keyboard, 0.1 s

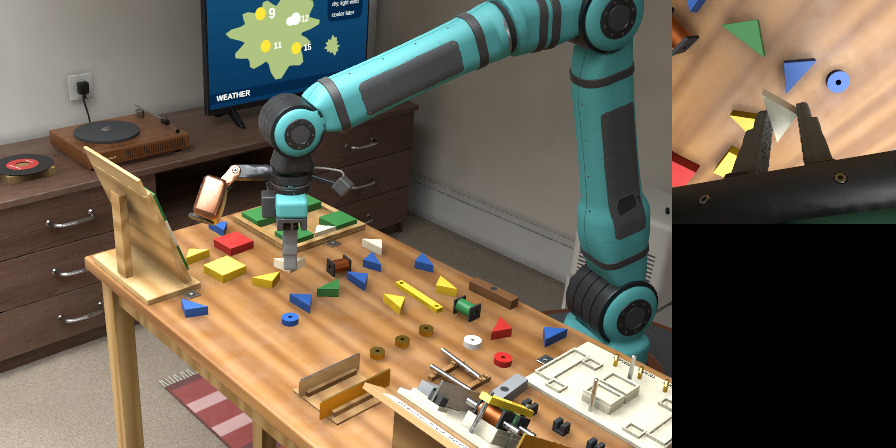R -56 621 1211, 0 100 -1, 11 -1 -99, 25. Base. Camera 702, 1 42 91, 100 -3 0

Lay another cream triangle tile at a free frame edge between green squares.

> d3 w23 e4 x10
